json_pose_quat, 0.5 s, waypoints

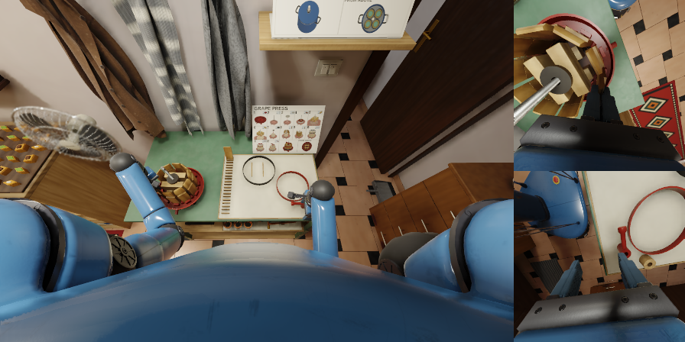R 321 -218 176, 0 0 -100, 100 -3 0, 67. L 419 476 193, 0 0 -100, -79 62 0, 8. Base. Head 0 61. Camera 96 0 936, 49 0 -87, 0 -100 0
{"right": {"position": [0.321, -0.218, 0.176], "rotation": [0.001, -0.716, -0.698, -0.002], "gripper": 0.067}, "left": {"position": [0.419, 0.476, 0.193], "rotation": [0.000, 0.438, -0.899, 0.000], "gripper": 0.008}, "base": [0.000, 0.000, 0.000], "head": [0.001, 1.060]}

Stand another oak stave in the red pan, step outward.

{"right": {"position": [0.321, -0.219, 0.176]}, "left": {"position": [0.419, 0.476, 0.190], "rotation": [0.001, 0.440, -0.898, -0.001], "gripper": 0.000}}
